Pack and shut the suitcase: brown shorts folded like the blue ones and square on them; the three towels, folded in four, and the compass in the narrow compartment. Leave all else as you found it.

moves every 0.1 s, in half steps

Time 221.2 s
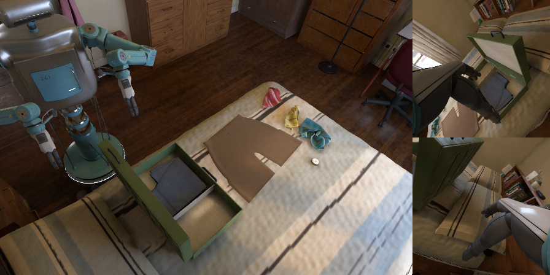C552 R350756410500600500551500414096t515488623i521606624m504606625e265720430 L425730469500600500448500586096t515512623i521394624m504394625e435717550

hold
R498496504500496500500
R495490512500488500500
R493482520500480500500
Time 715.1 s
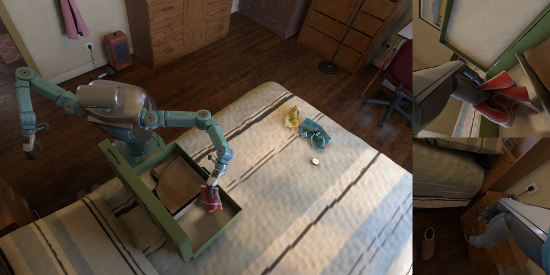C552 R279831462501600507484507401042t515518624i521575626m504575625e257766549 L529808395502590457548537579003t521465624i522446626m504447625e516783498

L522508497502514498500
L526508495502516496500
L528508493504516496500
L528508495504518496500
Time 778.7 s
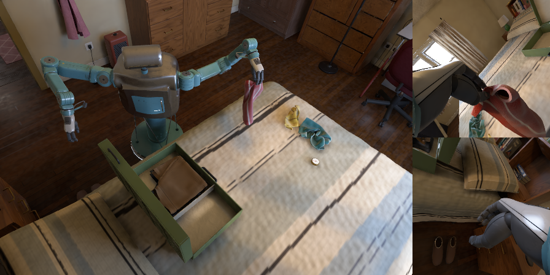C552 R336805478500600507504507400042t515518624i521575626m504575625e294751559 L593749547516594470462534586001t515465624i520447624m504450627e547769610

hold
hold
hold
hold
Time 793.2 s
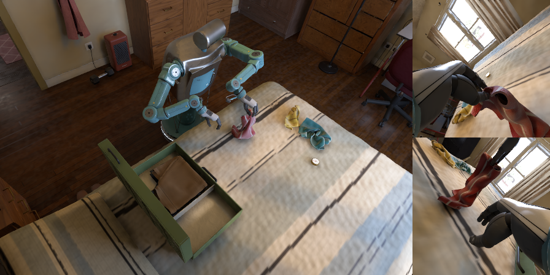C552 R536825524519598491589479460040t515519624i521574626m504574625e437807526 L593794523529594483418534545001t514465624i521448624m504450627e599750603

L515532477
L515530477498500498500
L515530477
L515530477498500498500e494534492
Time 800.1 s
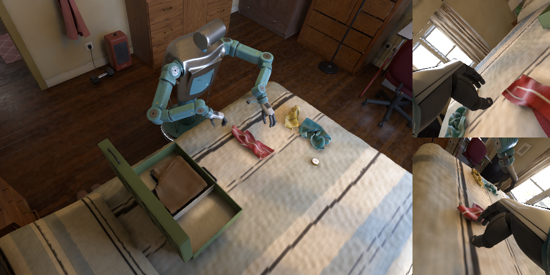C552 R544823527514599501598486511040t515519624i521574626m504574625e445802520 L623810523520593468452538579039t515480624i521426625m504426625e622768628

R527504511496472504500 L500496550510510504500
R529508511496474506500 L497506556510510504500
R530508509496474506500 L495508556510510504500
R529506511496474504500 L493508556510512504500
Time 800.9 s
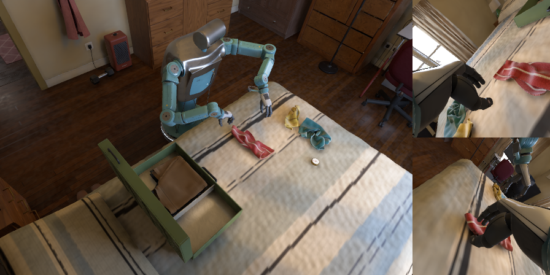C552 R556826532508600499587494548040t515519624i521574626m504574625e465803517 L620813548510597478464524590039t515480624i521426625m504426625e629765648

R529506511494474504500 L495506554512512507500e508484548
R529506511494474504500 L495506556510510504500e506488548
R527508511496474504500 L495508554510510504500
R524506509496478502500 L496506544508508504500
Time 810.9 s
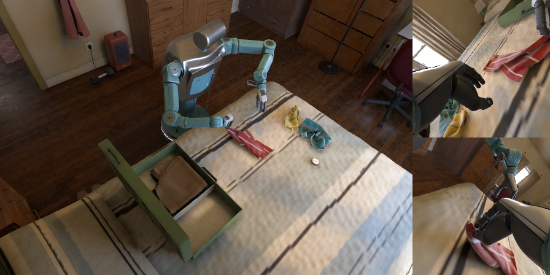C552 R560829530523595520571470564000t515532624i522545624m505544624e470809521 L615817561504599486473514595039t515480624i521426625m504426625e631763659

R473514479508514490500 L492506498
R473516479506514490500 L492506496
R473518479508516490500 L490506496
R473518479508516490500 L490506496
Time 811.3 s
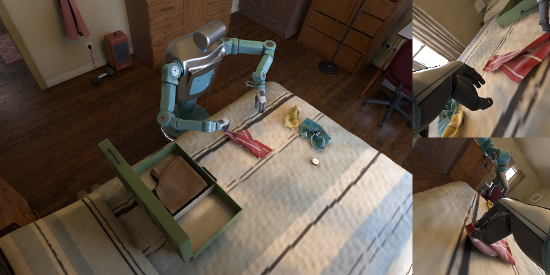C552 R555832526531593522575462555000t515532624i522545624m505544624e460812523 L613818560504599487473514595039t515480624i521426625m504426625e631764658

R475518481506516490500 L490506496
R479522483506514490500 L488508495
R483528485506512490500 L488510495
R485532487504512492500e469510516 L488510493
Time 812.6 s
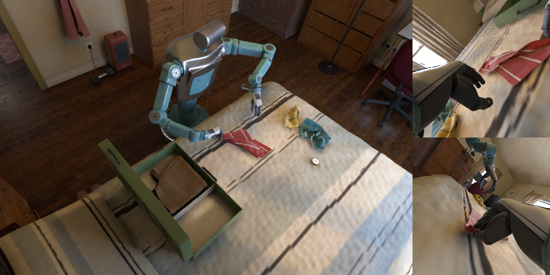C552 R547846520549585521578447534000t515532624i522545624m505544624e445820533 L607822557504599487473514595039t515480624i521426625m504426625e630767652

R500498500498500504500t502513497i498495498m500500499
R500494498498500506500t501503499i500508501m499511501
R498492498496500510500t501491501i501520503m499522503
R496490498493500514500t501486501i500526501m500522501
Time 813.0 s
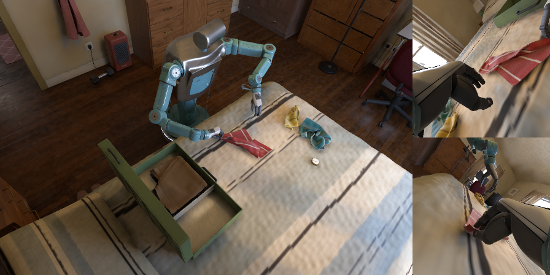C552 R547845519545587520580451535006t515533623i522553625m504554625e445818532 L607822557504599487473514595039t515480624i521426625m504426625e630767652

R496490498493502516500t500486501i499521500
R496490498493502516500t500493500i499512499m500511499
R494492496495502514500
R492492494495502514500
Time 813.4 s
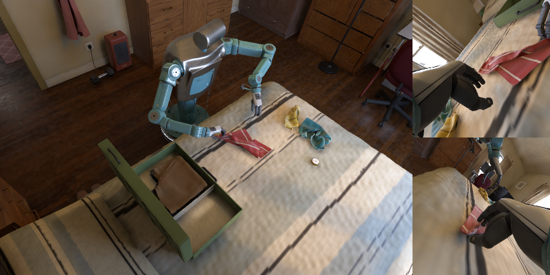C552 R546843519536592515585461536038t515520624i521574625m504572625e445814528 L607822557504599487473514595039t515480624i521426625m504426625e630767652

R490494492493502514500
R490492492493502514500
R490494494495504516500
R489492489495506516500
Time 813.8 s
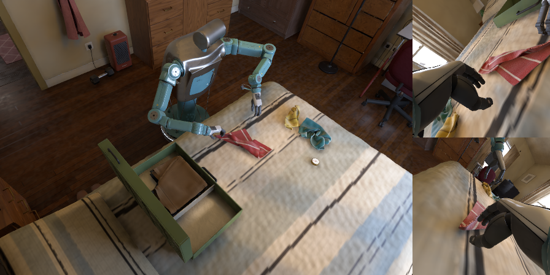C552 R544842517527596511589471536040t515519624i521574625m504574625e445811525 L607822557504599487473514595039t515480624i521426625m504426625e630767652

R481492483495508512500
R473490479496508510500
R473492481498508510500
R481494485498506508500
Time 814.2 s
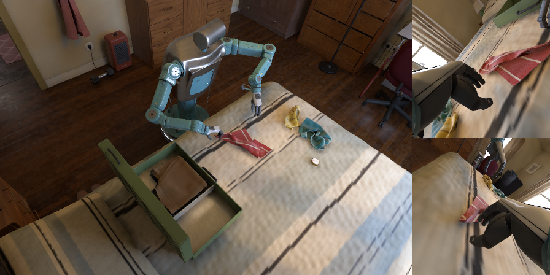C552 R538840513518598506593481531040t515519624i521574625m504574625e442807524 L607822557504599487473514595039t515480624i521426625m504426625e630767652

R490498492498504504500
hold
hold
hold
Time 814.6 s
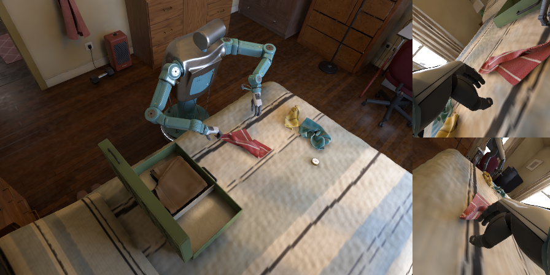C552 R537840512516599505594483529040t515519624i521574625m504574625e441806524 L607822557504599487473514595039t515480624i521426625m504426625e630767652

R500496502500508500500 L496502496500498502500
R498490502500516502500 L493506490502498502500e497496482
R496486500500524502500 L487508483502498500500e495496474
R496482500500528504500 L485510481502496500500
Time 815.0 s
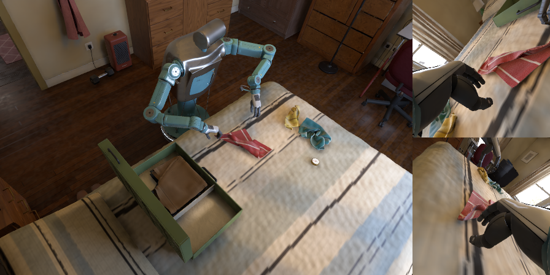C552 R536838512516599503597484519040t515519624i521574625m504574625e439805524 L605823555503599487472513595039t515480624i521426625m504426625e630766649

R498482502500532504500 L485512481
R498482502500532504500 L485510479502498500500
R496482500500532504500 L483510477502496500500
R496482500502532504500 L483510479502496500500
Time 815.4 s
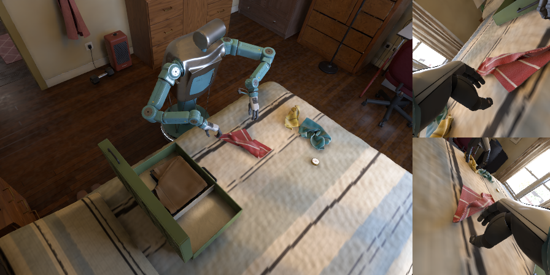C552 R536834512513599499599487493040t515519624i521574625m504574625e436803524 L601826550503599489469511594039t515480624i521426625m504426625e628768643

R498482502502532504500 L483512479502496500500
R498484504500532504500 L485512479
R502492506500532502500 L487512483502498500500
R508500508500532502500 L491512488
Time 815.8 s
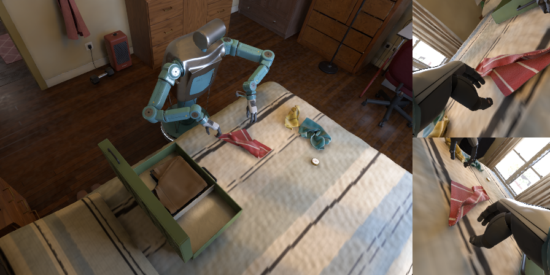C552 R535832513510599497595490470040t515519624i521574625m504574625e437804524 L599828547503600491467510594039t515480624i521426625m504426625e626770637

R509506510502532502500 L491514488500498502500
R509506510502532502500e524520501 L493514488
R509506510500532502500 L493514490502498500500e493502482
R510504508500532502500 L491514490
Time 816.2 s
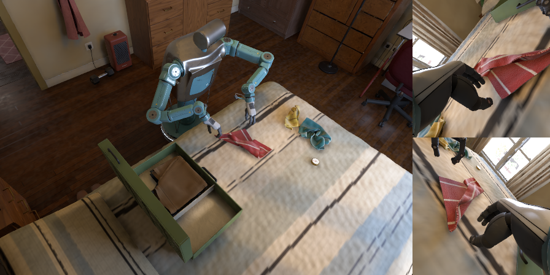C552 R538833515508600496585491448040t515519624i521574625m504574625e443809525 L597831544503600492465509593039t515480624i521426625m504426625e625771633

R510504508500532500500 L491514490
R509504510500532500500 L491516490502500502500
R509506510500532502500 L493514488502498502500
R509506510502532502500 L493512488
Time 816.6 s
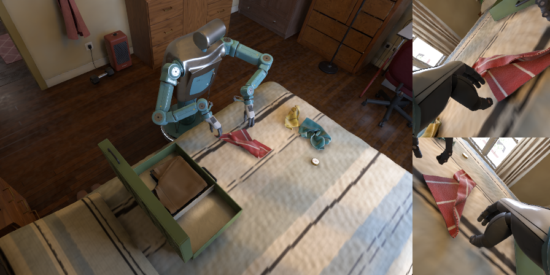C552 R539834516506600495570492429040t515519624i521574625m504574625e450815527 L595835542502600493464507593039t515480624i521426625m504426625e623773630

R510506508502532502500 L491514490
R510506508500532502500 L493514490
R508504508500526502500 L494512492502498500500
R506502506500518500500 L494508494
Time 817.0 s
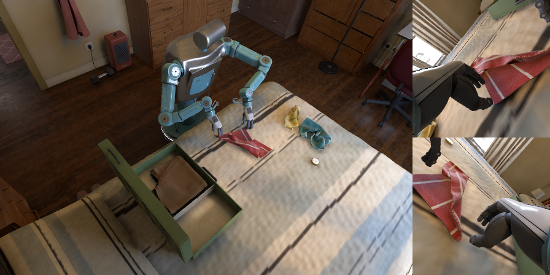C552 R541835518504600494556493417040t515519624i521574625m504574625e459819530 L594837540502600494464507593039t515480624i521426625m504426625e621775627

R504500502500510500500 L496504496
hold
hold
hold
R504504506t500502500i500499500m500499500 L500504500t500498500i500502500m500501500
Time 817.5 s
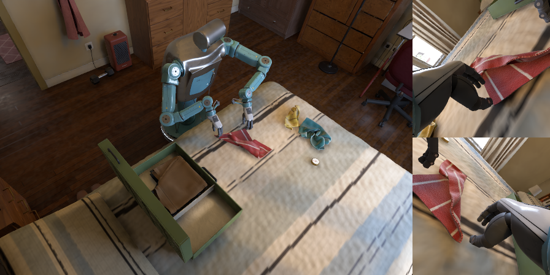C552 R541835518504600494552493415040t515519624i521574625m504574625e461820530 L593837539502600494463506593039t515480624i521426625m504426625e621775627

R509506510500498500500t500506499i500497499m500498499 L500506500t500494499i500504499m500502499
R517508517500494502500t500502500i500498500m500498500 L500508500t500498500i500501500m500501500
R521506519500494502500t500503500i500498500 L500510500t500501500i500499500
R523508521502494500500t500508499i500495500m500497500 L500512502
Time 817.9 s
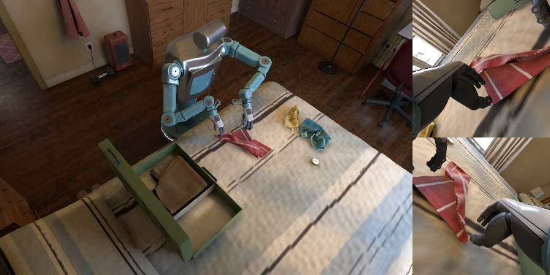C552 R545836522503600494554493416034t515523624i521572625m504572625e465821531 L593839539502600494463506593035t515477624i521428625m504427625e621776627

R523508521502494500500t500501500i500499500m500499500 L502510502
R523508523500492500500t500498500 L502510500498502498500
R523510523500492502500 L502510500
R521510521 L500512500
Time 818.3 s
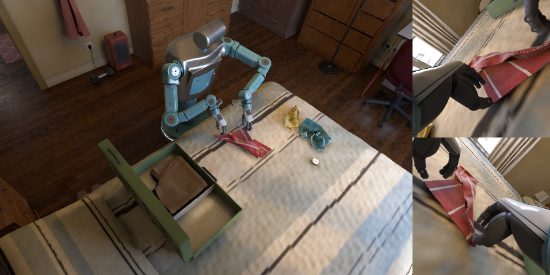C552 R549838526503600495559494419032t515524624i521571625m504571625e469822533 L593841540503600493464507593037t515479624i521427625m504427625e621778627

R519512517502496500500 L500512500
R511520511 L500514500
R504530504500498500500e490504502 L500514500
R500534500 L500514500e498502496
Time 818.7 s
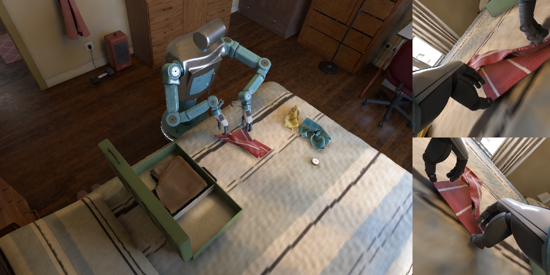C552 R552842529503600496560495420033t515523624i521571625m504571625e470824534 L593844540503600493464507593037t515479624i521427625m504427625e620779627

R498532500 L500514500
R498526500 L500512500
R500520500 L500510500
hold
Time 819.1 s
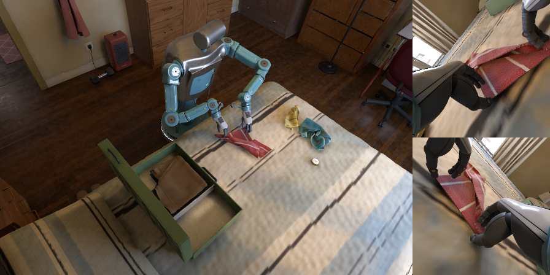C552 R552848529503600496560495420033t515523624i521571625m504571625e468825535 L593847540503600493464507593037t515479624i521427625m504427625e620780626

R500504500 L500502500
hold
hold
R496500498
R494500496500502500500
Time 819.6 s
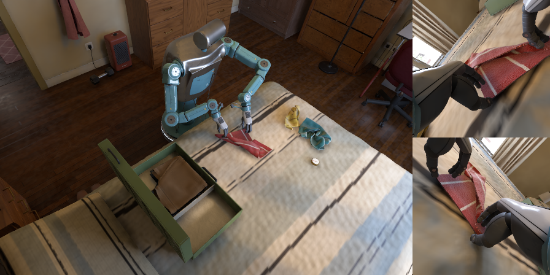C552 R552848529503600496560495420033t515523624i521571625m504571625e467825535 L593847540503600493464507593037t515479624i521427625m504427625e620780626

R490500492500504500500
R487500489500504500500
R485500489500504500500
R487500489
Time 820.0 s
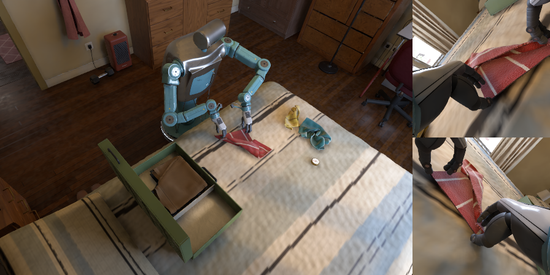C552 R549848527503600496558495419033t515523624i521571625m504571625e465825535 L593847540503600493464507593037t515479624i521427625m504427625e620780626

R487500489500504500500i500500501
R487502489500504500500
R487502489500504500500
R487500489
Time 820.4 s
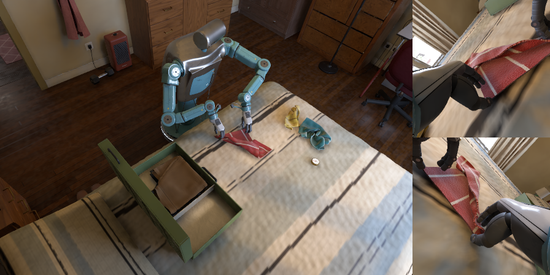C552 R546849524503600495556495417033t515523624i521571626m504571625e462824535 L593847540503600493464507593037t515479624i521427625m504427625e620780626

R490500492500504500500i500500499
R492500494
R496500496
hold
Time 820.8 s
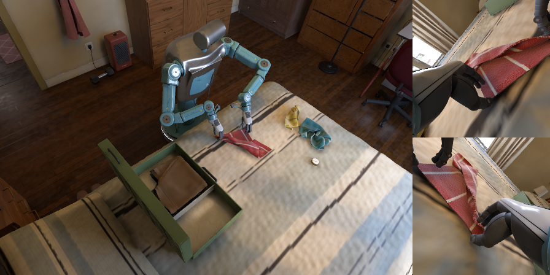C552 R545849523503600495554495416033t515523624i521571625m504571625e460824534 L593847540503600493464507593037t515479624i521427625m504427625e620780626

hold
R502492502
R506482504500498500500
R510474506500496500500
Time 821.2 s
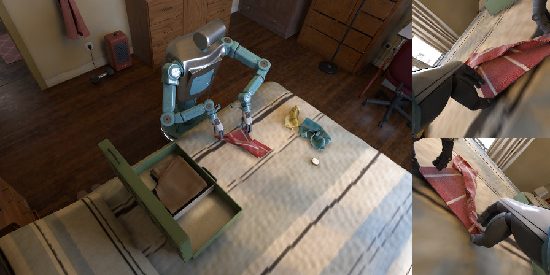C552 R545846523503600495555495417033t515523624i521571625m504571625e461824534 L593847540503600493464507593037t515479624i521427625m504427625e620780626

R512470507500496500500
R513472511502496500500
R517476515502496500500
R523486517500496500500
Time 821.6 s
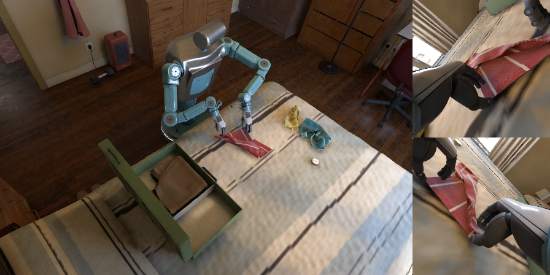C552 R549841526503600496558495418033t515523624i521571625m504571625e466823533 L593847540503600493464507593037t515479624i521427625m504427625e620780626

R527494521500496500500e530498501
R529498523500496500500e530498503
R529500521500496500500e530502505
R523510519e522506509
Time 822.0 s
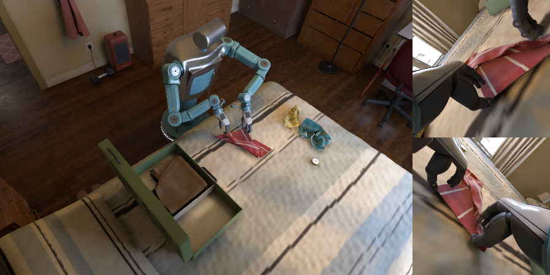C552 R554840530503600496560495420033t515523624i521571625m504571625e473823534 L593847540503600493464507593037t515479624i521427625m504427625e620780626

R517520515
R511528511
R510532506
R508530504
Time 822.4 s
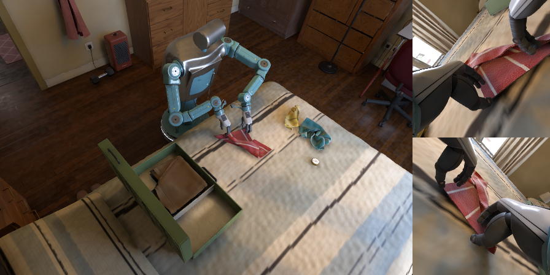C552 R557846533503600496560495420033t515523624i521571625m504571625e474825536 L593847540503600493464507593037t515479624i521427625m504427625e620780626

R506522504
R502512502
R500504500
hold
hold
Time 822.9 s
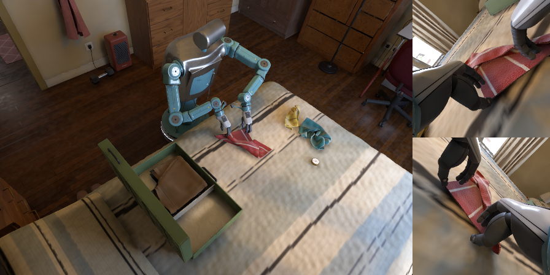C552 R558849533503600496560495420033t515523624i521571625m504571625e474826537 L593847540503600493464507593037t515479624i521427625m504427625e620780626

R496500498
R492500494
R488500491
R487500489500502500500
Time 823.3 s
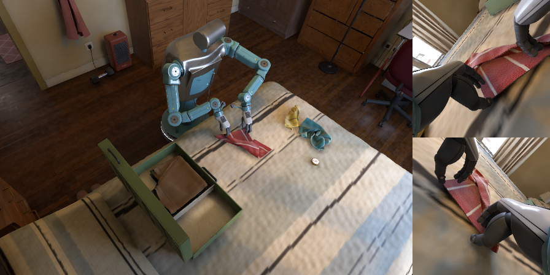C552 R556849532503600496560495420033t515523624i521571625m504571625e472826537 L593847540503600493464507593037t515479624i521427625m504427625e620780626

R485500487
R485500487500502500500
R485502489500502500500
R485502489500504500500
